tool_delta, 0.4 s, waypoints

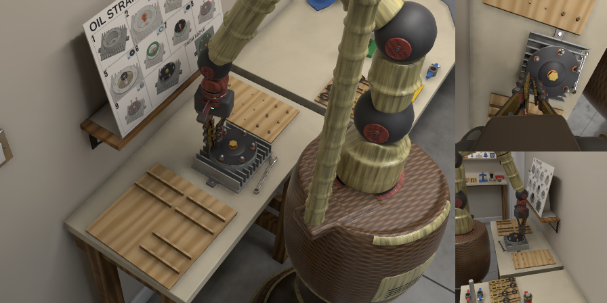R -2 1247 1085, 0 100 0, 95 0 -30, 7. Camera 1329, 2 77 64, 100 -3 0

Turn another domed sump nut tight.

R499501497500500500512
